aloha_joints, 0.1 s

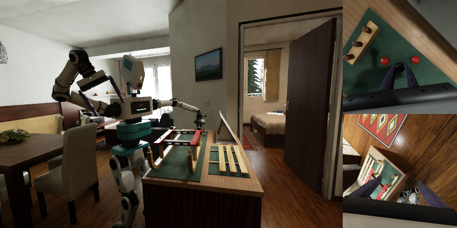R joints -5 115 32 80 -49 101 -129, 407 -435 445, 26 32 -91, -60 -69 -42, 128. L joints 74 92 -96 71 -82 70 -132, 314 675 27, 0 0 -100, 94 -35 0, 30. Torso joints 389. Base. Camera 1105 -858 504, -60 79 -14, 80 60 -5
[1.286, 1.598, -1.667, 1.239, -1.429, 1.216, -2.312, 0.23, -0.086, 2.001, 0.565, 1.397, -0.863, 1.755, -2.252, 1.00, 0.389, 0.000, 0.000, 0.000]

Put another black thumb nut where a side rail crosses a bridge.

[1.307, 1.634, -1.630, 1.324, -1.468, 1.263, -2.214, 0.15, -0.084, 1.999, 0.564, 1.397, -0.864, 1.757, -2.252, 1.00, 0.389, 0.000, 0.000, 0.000]
